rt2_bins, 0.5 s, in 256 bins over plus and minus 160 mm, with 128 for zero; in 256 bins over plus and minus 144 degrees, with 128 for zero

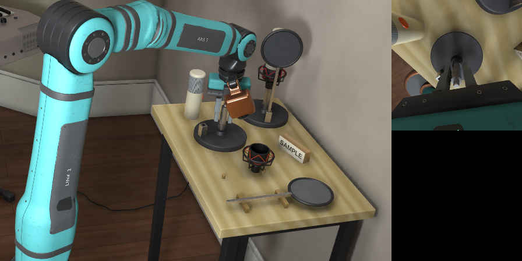R 545 359 66, -1 0 -100, 98 -22 0, 27. Camera 50 -1130 944, 23 83 -51, 97 -20 12

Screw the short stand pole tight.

0 128 128 128 128 128 182 192
